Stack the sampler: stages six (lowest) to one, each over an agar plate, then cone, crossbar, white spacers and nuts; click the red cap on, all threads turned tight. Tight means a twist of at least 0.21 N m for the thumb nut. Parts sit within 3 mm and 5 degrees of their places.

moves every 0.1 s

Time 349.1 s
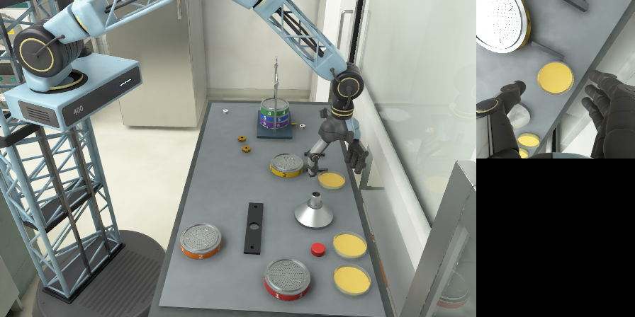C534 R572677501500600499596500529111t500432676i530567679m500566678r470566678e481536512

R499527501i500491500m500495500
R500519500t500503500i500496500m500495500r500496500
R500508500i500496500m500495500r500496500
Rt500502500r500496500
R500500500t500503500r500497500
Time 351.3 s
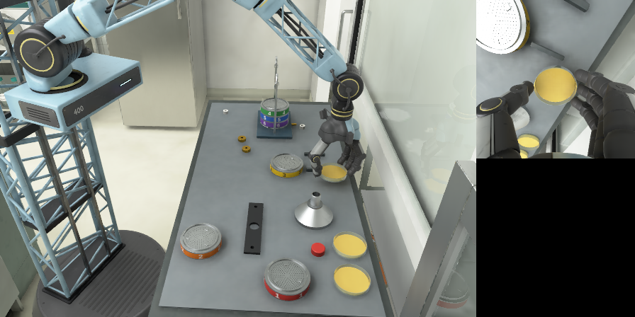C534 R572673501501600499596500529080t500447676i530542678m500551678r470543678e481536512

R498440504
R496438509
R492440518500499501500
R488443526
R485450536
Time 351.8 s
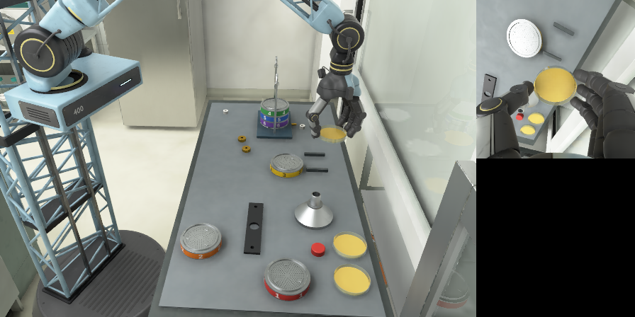C534 R568643509501600499595500530080t500447676i530541678m500550678r470542678e470517517

R482457543
R479467550
R477474554
R475478556
R475480556
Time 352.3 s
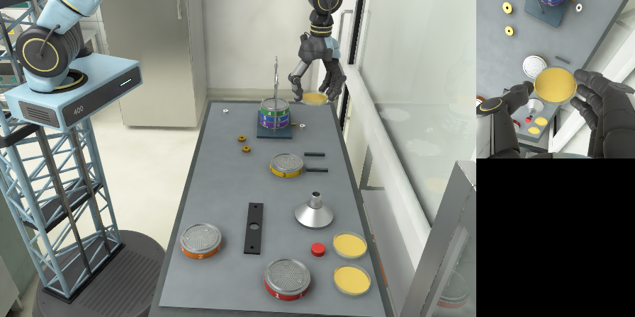C534 R557627536501600499595500530080t500447676i530541678m500550678r470542678e458502529

R475480556500499500500
R476481556
R476480557
R476481556
R475480556501499501500
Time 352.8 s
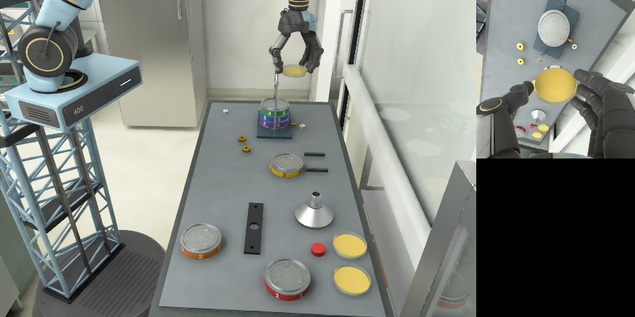C534 R544618565501600499595500531080t500447676i530541678m500550678r470542678e447493541

R475482555
R476487555e484493524
R478496551e488497524
R485509535e497502516
R493518515
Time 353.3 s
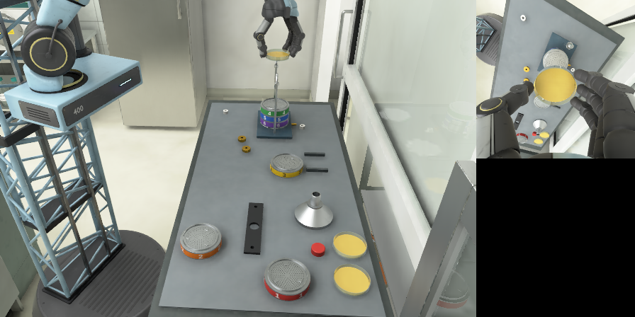C534 R534616589500600499595500532080t500447676i530541678m500550678r470542678e440490552

R498516502
hold
hold
hold
hold
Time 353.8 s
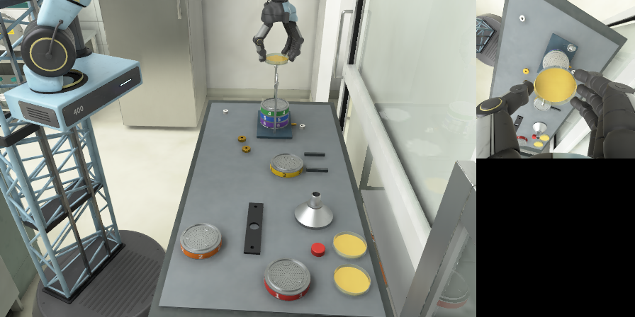C534 R534619589500600500595500532080t500447676i530541678m500550678r470542678e441491552

hold
R500512500
R500527500
R500545499
R500555499
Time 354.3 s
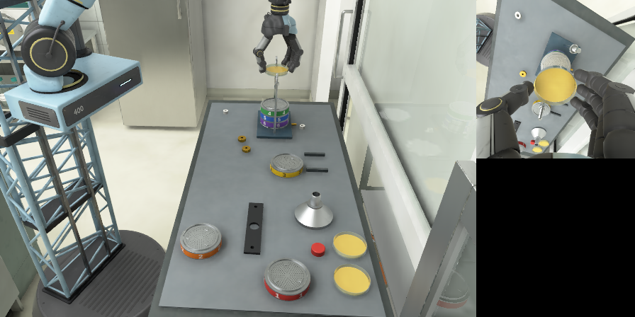C534 R534632589500600499595500532080t500447676i530541678m500550678r470542678e446495554

R499560499
R500558499
R500547499
R499533499
R499515500
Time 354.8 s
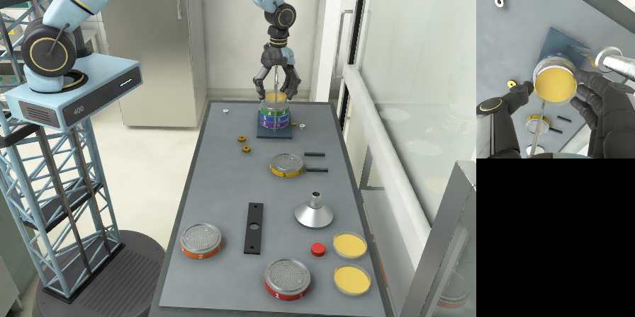C534 R534656589500600499595501532080t500447676i530541678m500550678r470542678e457506558

R499504500
hold
hold
hold
hold
R501504500
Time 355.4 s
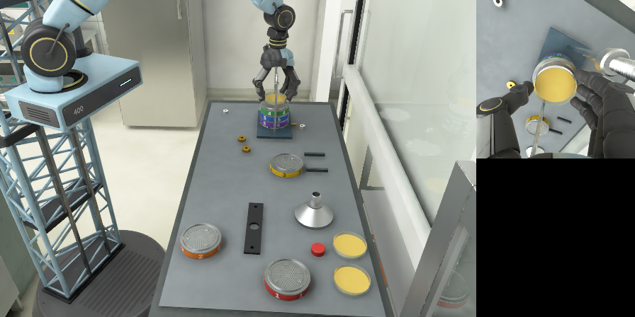C534 R534656589500600500595500532080t500447676i530541678m500550678r470542678e457507558

R501509500
R501512500
R500510500
hold
hold
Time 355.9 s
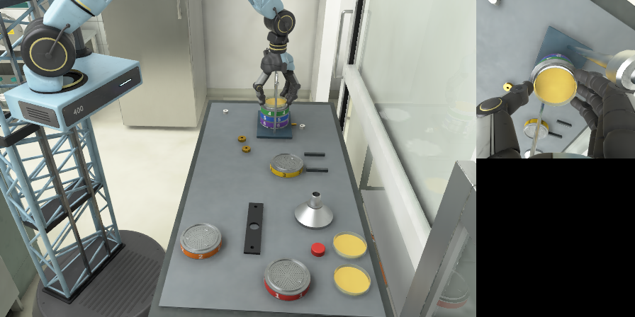C534 R534660589500600500595500532080t500447676i530541678m500550678r470542678e459509559

R500501500
hold
Rt500505500m500494500
Rt500502500m500498500
Rt500499500m500501500r500501500
Ri500501500
R500500500t500499500i500502500m500501500r500502500
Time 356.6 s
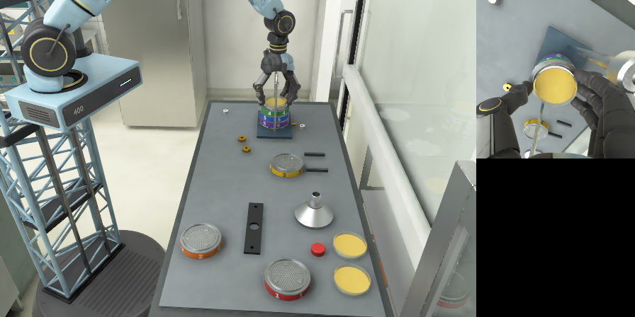C534 R534660589500600500595500532083t500445676i530542678m500551678r470543678e459509559

Rt500499500m500501500r500502500
Rt500497500i500504500m500503500r500504500
Rt500493500i500509500m500507500r500509500
Rt500491500i500515500m500509500r500515500
Rt500489500i500517500m500511500r500516500
Rt500488500i500516500m500511500r500515500
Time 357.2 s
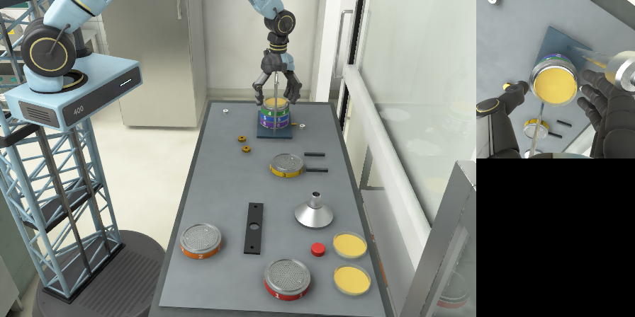C534 R534660589500600500595500532104t500435676i530559678m500562679r470559678e459509559

Rt500489500i500513500m500510500r500512500
Rt500493500
Rt500497500m500502500
Rt500500499
Rt500501500
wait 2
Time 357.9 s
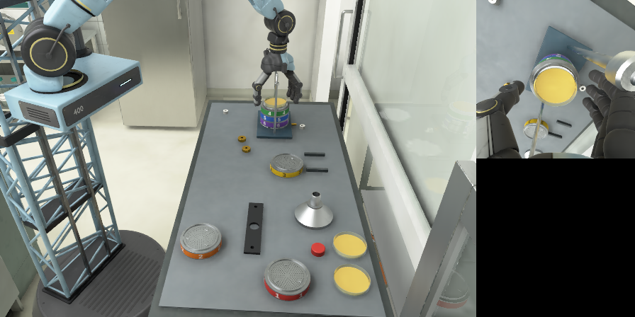C534 R534660589500600500595500532118t500428676i530569678m500570679r470569678e459509559

R500497500499499500500
R500487500
R500475500500498500500
R500458499501496500500
R499446497500495500500
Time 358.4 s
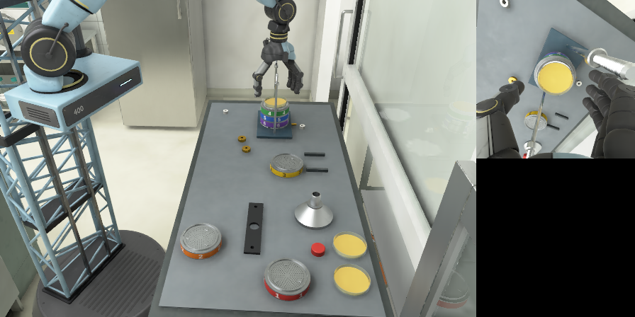C534 R534648589500600499593500536118t500428676i530569678m500570679r470569678e455504557

R500440491500495500500
R501443483500495500500
R503455466500495501500
R504469452500495501500
R504488443500495501500
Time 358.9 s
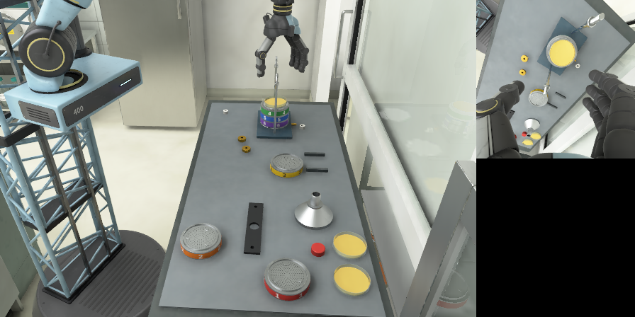C534 R535625573501600499590500545118t500428676i530569678m500570679r470569678e445492545

R504502440500495500500
R504514440500495500500
R504518440500495501500
R504521441500495501500
R504525442500495500500e512508478
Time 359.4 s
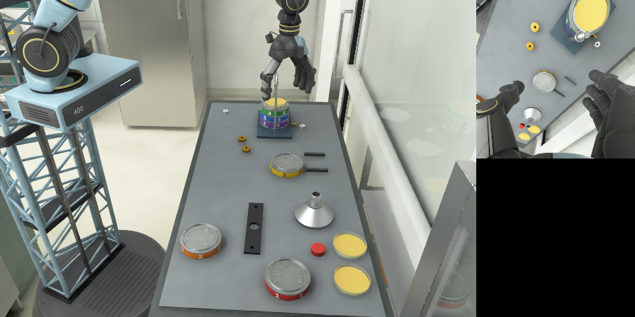C534 R537633543500600500585500553118t500428676i530569678m500570679r470569678e447492531

R503531447500495500500e515512480
R503537453499495500500e518516479
R502546461499495500500e523521480
R502552469500495499500e526525483
R501556479500496499500
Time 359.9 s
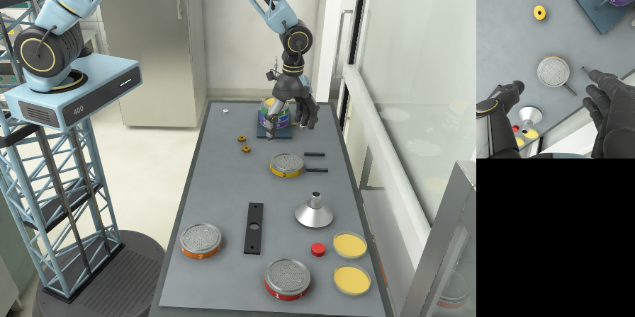C534 R539655521500600500580500560118t500428676i530569678m500570679r470569678e458501520

R500556487500496499500
R500546495500496499500
R499532499
R499515500499499500500
hold
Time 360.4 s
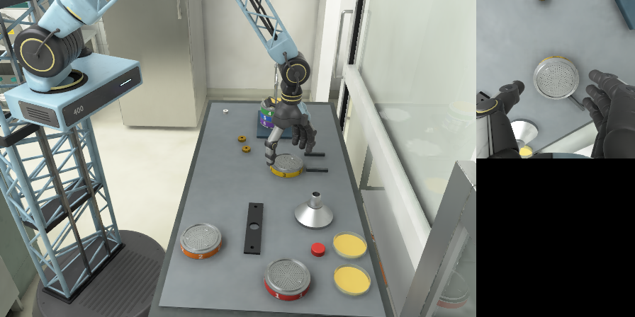C534 R539673519500600499577501564118t500428676i530569678m500570679r470569678e468513517

hold
hold
hold
R501508500
R501517500
R500523500
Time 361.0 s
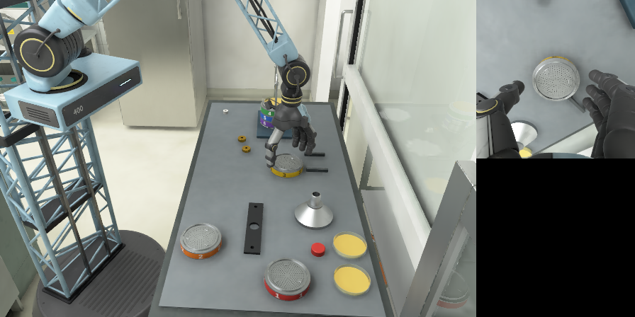C534 R539676519500600499577501564118t500428676i530569678m500570679r470569678e470515518

R500521500
R499516500
R500511500
hold
R499502500
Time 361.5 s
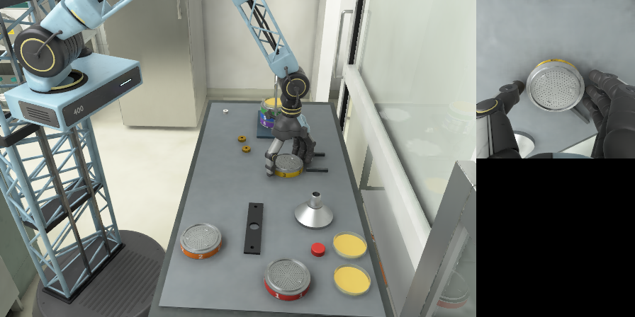C534 R539684519500600499577501564118t500428676i530569678m500570679r470569678e473520518

hold
hold
Rt500502500i500499500r500499500
Rt500505500i500495500m500496500r500496500
Rt500509500i500492500m500493500r500492500
Rt500511500i500489500m500490500r500490500
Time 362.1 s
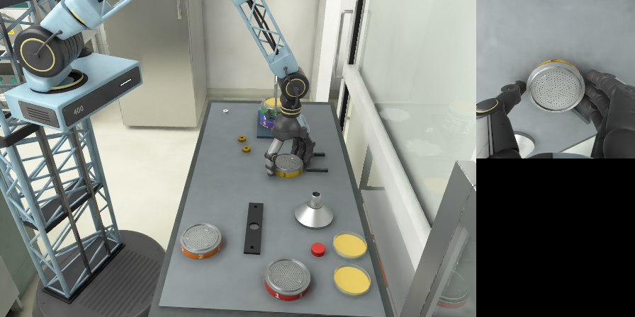C534 R539684519500600499577501564107t500434676i530563678m500565679r470563678e473520518

Ri500489500m500489500r500489500
Rt500506500i500495500m500490500r500496500
Rt500493500i500495500m500502500r500495500
Rt500498500i500499500m500499500r500499500
Rt500504500i500497500m500497500r500497500
Rt500511500i500495500m500494500r500496500
Rt500511500m500494500r500495500
Rt500513500i500491500m500490500r500492500
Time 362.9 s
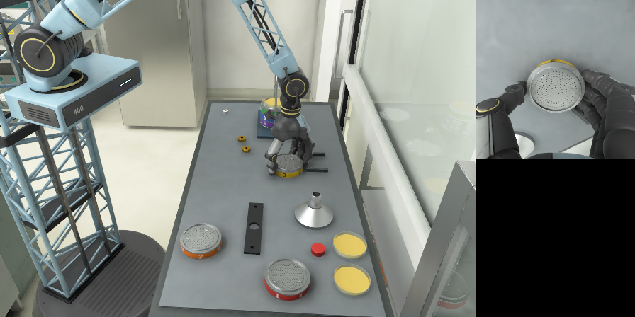C534 R539684519500600499577501564100t500438676i530554678m500561678r470553678e473520518

R500498500m500489500
R500491500i500491500
R500480500500501500500t500513500
R500463500500503499500
R501449500500504500500
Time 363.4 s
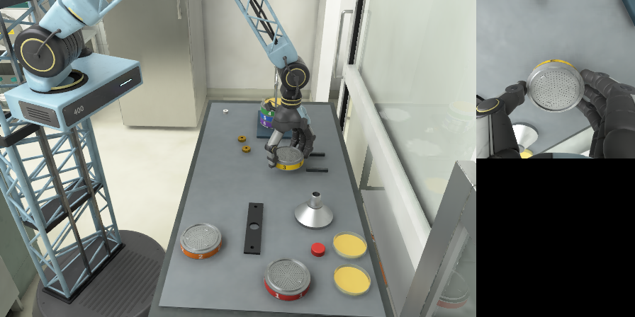C534 R539673519501600499579500562099t500437676i530552678m500560678r470552678e469515518

R501440500500505500500
R500437500500505500500
R500436503500505500500
R500436508500505501500
R499440517500505501500
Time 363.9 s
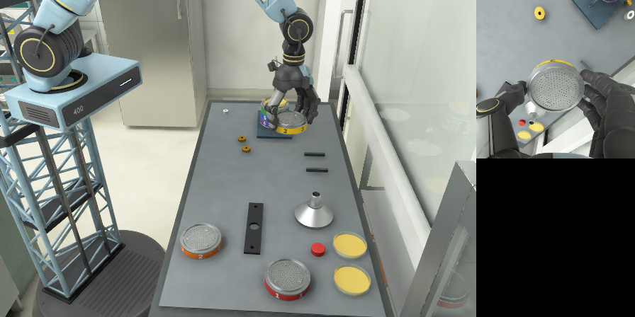C534 R539641521501600499584500554099t500437676i530552678m500560678r470552678e453497520

R498444527500506501500
R498451538500506501500
R498458547500505500500
R497470555500505500500
R496477559500505500500
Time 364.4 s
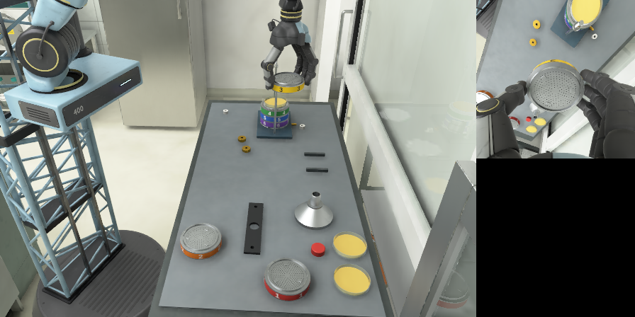C534 R537620544501600499589500546099t500437676i530552678m500560678r470552678e442488529

R495483561500505501500
R496485562500505501500
R495487562500505500500
R496488562500505500500
R495493560501505500500
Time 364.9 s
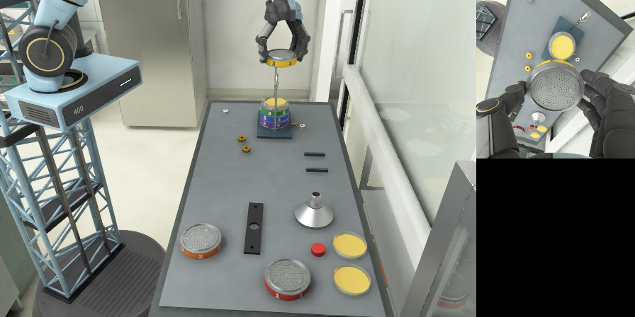C534 R535612576500600499593501537099t500437676i530552678m500560678r470552678e440487543

R496502554501505500500e502508527
R497513536500504500500e505509522
R499520518500503500500
R500515503
hold
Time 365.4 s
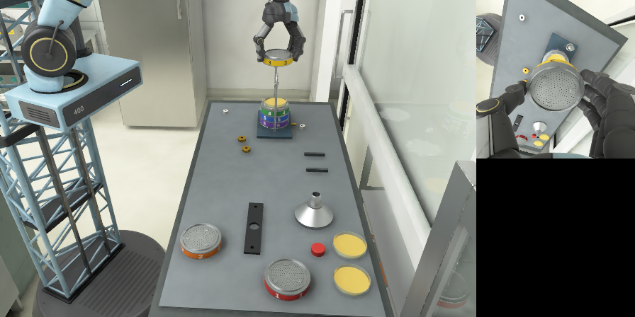C534 R534619589500600499595501532099t500437676i530552678m500560678r470552678e442492552

hold
hold
R501510499501500500500
R501522498502500500500
R500538499
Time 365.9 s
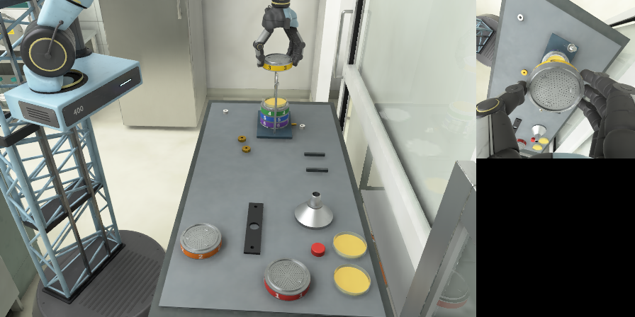C534 R534625589500600501595500532099t500437676i530552678m500560678r470552678e444493551

R500547499501500500500
R499554499
R499553499
R499549499
R499543500
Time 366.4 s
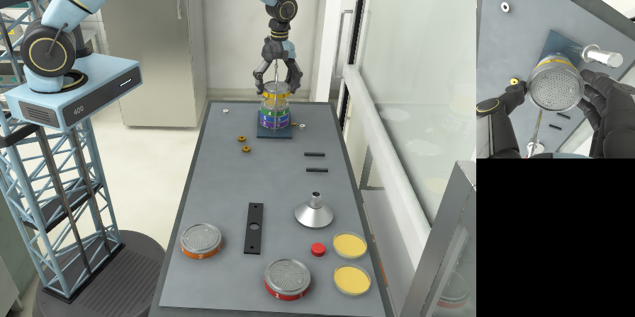C534 R534651589499600501595500532099t500437676i530552678m500560678r470552678e455504555

R500531500
R499520499
R499511499
R499508499
R501504500
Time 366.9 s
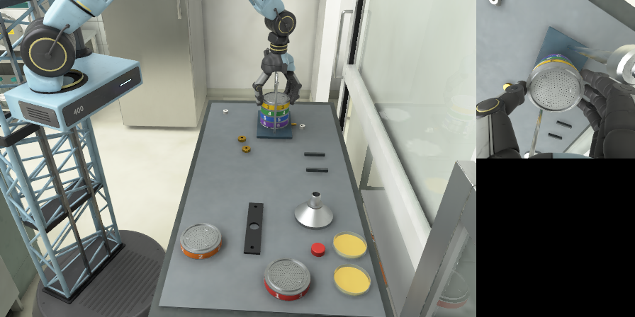C534 R534661589499600501595500532099t500437676i530552678m500560678r470552678e460509556

R500501500
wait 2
Rt500510500i500494499m500493500r500496499
Rt500503500i500498500m500498500r500499500
Rt500499500i500501500m500501500r500501500
hold
Rt500499500i500501500m500501500r500501500
Ri500501500m500501500r500501500
Rt500497500i500503500m500503500r500504500
Rt500494500i500509500m500507500r500509500
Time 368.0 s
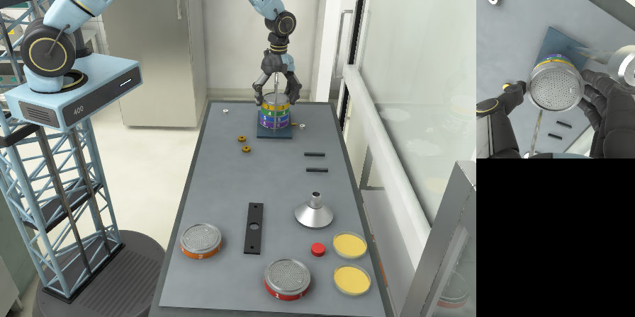C534 R534661589500600501595500532104t500435676i530555678m500562678r470554678e460509556

Rt500492500i500513500m500509500r500513500
Rt500496500m500506500
Rt500499500m500502500
Rt500501500m500499500
Rm500498500
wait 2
R500499500
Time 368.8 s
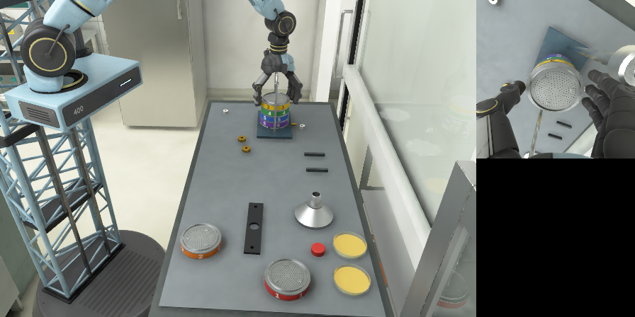C534 R534661589500600501595500532114t500430676i530567678m500568678r470567678e460509556

R500496500
R500486499
R500474499
R500457498
R501445496500501500500
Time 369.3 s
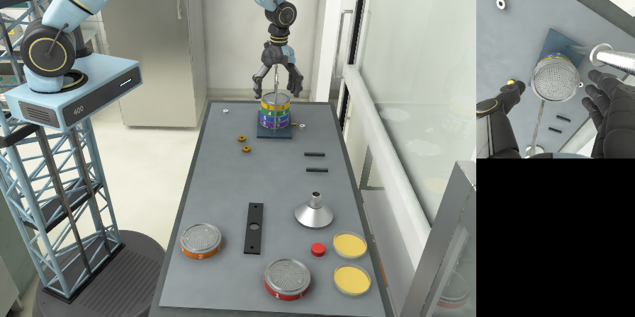C534 R534651589500600501595500532114t500430676i530567678m500568678r470567678e456504555

R503439489
R504442479
R506455464500501501500
R509470451
R510489442
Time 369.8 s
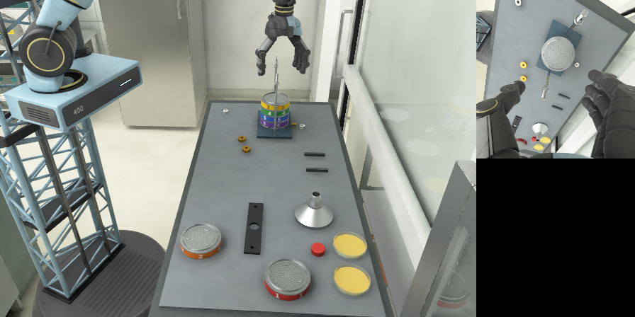C534 R537625575500600501595500531114t500430676i530567678m500568678r470567678e446492544

R511503439
R510513438499501500500
R511517439e511506480
R510518439e512508479
R511517439500501500500e513510476
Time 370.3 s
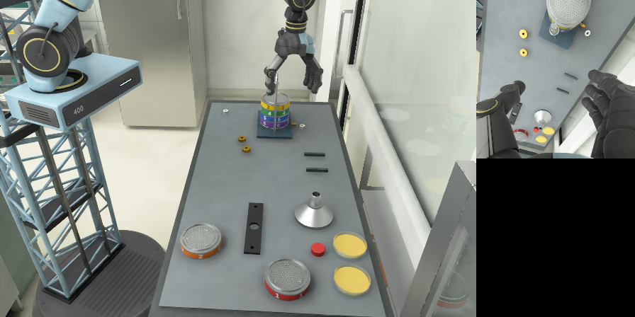C534 R542630543500600501595500530114t500430676i530567678m500568678r470567678e450494532

R510517439
R510517439
R510518440499501500500
R511518439
R511518439
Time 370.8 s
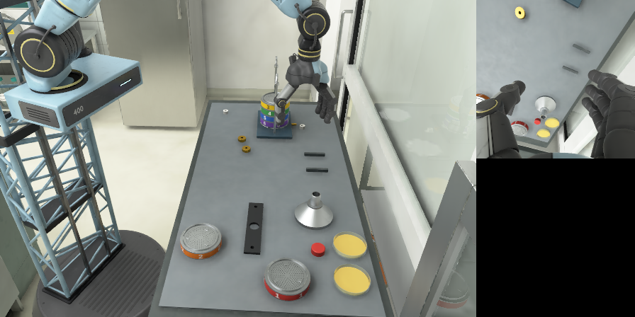C534 R548640512499600500596501528114t500430676i530567678m500568678r470567678e457501517

R510518439500501499500
R509518440
R510517440
R510518440499501500500
R510518439
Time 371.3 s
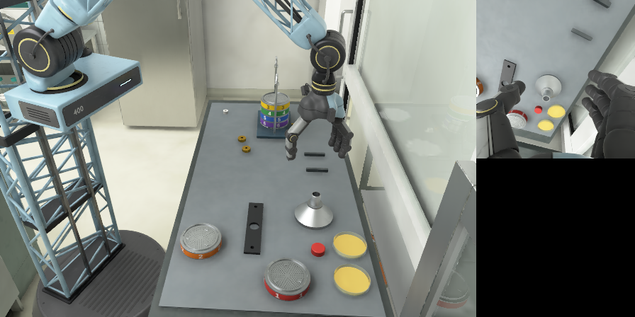C534 R553649480499600500596501527114t500430676i530567678m500568678r470567678e463511501

R510518439
R511517440500501499500
R511518440
R511518440499501499500
R510518440499501499500
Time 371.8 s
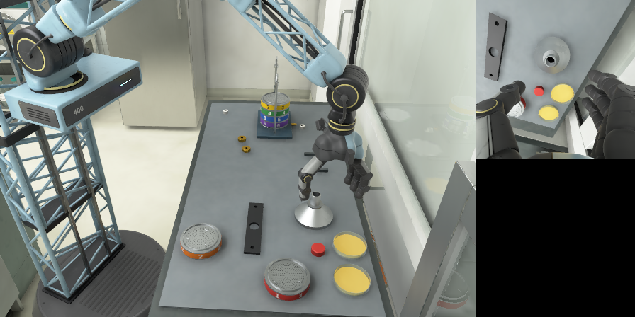C534 R559658448499600500597501526114t500430676i530567678m500568678r470567678e469527484

R510518440
R511518439
R511518440499501499500
R511518441
R510517445
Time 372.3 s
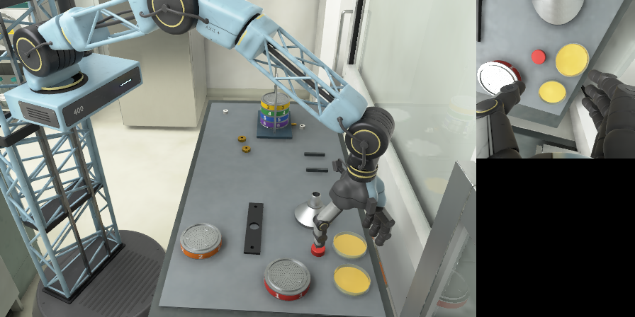C534 R564667417500600500597500524114t500430676i530567678m500568678r470567678e472550467

R507518459
R504518477
R502511493
hold
R500499500
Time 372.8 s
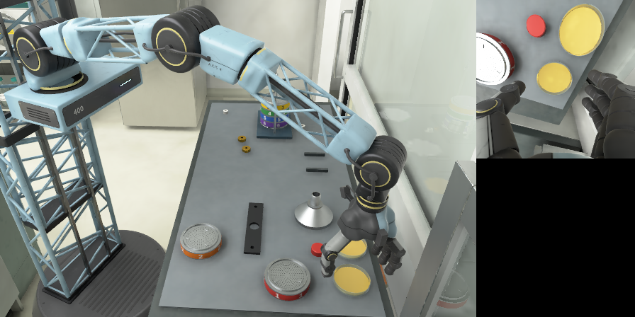C534 R566674405500600500597500524114t500430676i530567678m500568678r470567678e473564461

R500499500500501500500
R500500500
hold
R499501500t500501500i500499500m500499500r500499500
R498507500t500505500i500496500m500496500r500496500
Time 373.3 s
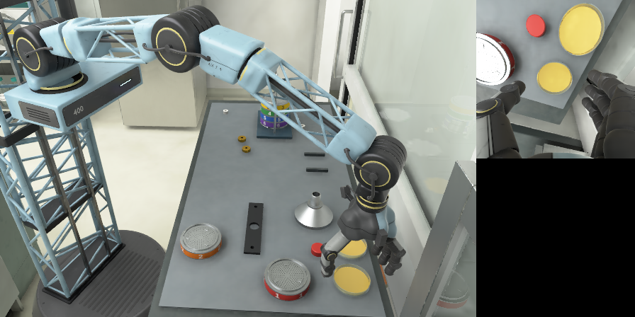C534 R566674405500600500597500523114t500430676i530567678m500568678r470567678e473564461

R497514499m500492500
R498520499i500496500m500496500r500496500
R499519500i500496500m500496500r500496500
R500516501t500502500i500496500m500496500r500496500
R500511500t500502500i500496500r500496500
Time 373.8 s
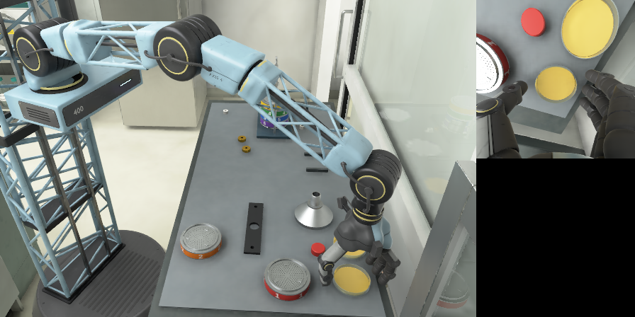C534 R565682405500600500597500523103t500435676i530561678m500561678r470561678e474569460

Rt500503500
Rt500504500
R500500500t500503500m500498500r500499500
Rt500501500m500500499
Rm500499500
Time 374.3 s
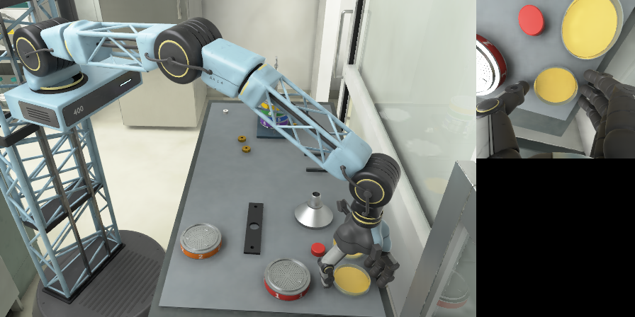C534 R565684405500600500597500523097t500438676i530559678m500558678r470559678e474570460

Rt500505500i500497500m500498500r500497500
Rt500503500m500496500
Rt500506500i500494500m500493500r500494500
Rt500508500i500492500m500491500r500492500
Rt500510500i500489500m500489500r500490500
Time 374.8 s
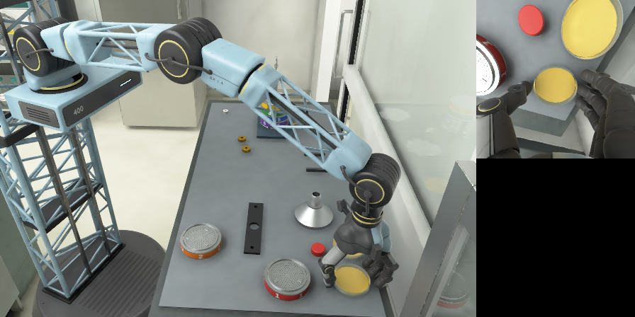C534 R565684405500600500597500523082t500445676i530552678m500550678r470552678e474570460

Rt500509500i500488500m500495500r500489500
Rt500500499i500501500m500499500r500501500
Rt500502500i500503500m500497500r500502500
Rt500503500i500503500m500495500r500503500
R500495500m500496500
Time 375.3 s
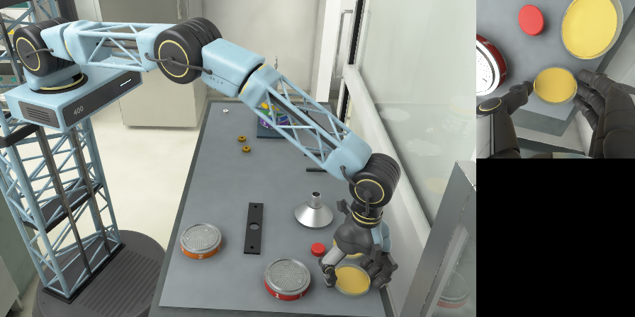C534 R565684405500600500597500523081t500446676i530549678m500550678r470548678e474570460

R500487500t500506500i500498500m500494500r500497500
R500473503m500493500
R499459507500499500500
R497451517t500506499i500498499m500492499
R494451530
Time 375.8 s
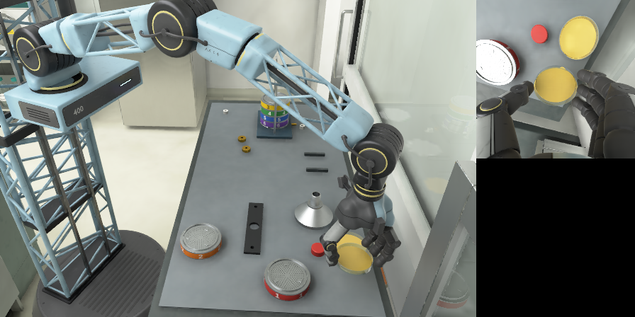C534 R565666410501600499597500524080t500447676i530546678m500551678r470546678e472557463

R492459544r500499500
R491469553500499501500
R490478557e494453534
R490482559500499501500e494458536
R489482560
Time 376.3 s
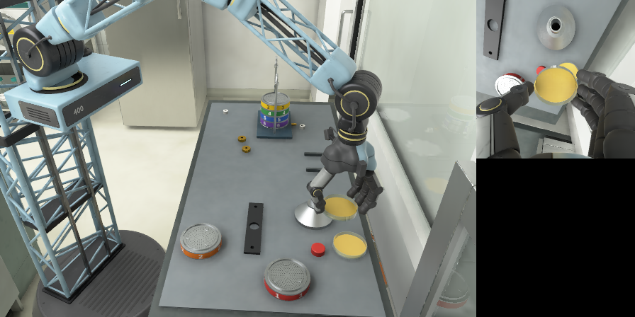C534 R560653438500600499597500525080t500448676i530546677m500551678r470545678e468529478

R489482560501499500500
R490482559501499500500
R490483559
R490483560500499501500
R490483560
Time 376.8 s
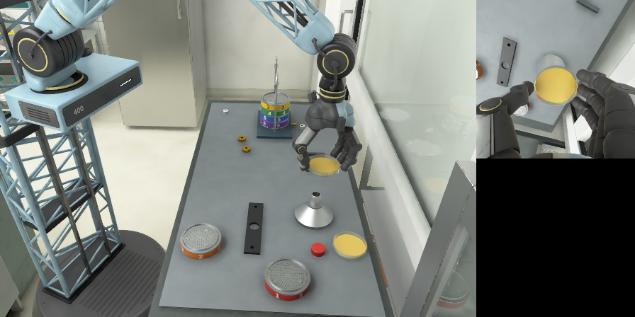C534 R555644469501600499596500527080t500448676i530546677m500551678r470545678e463512495

R490482559
R490482559501499501500
R490483559
R490483559
R489483559500499500500
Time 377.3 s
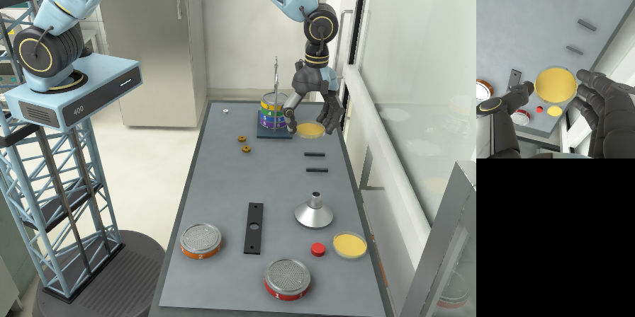C534 R549635500500600499596500528080t500448676i530546677m500551678r470545678e456501511

R489482559
R490482559
R491483558500499501500
R490484558
R490483559
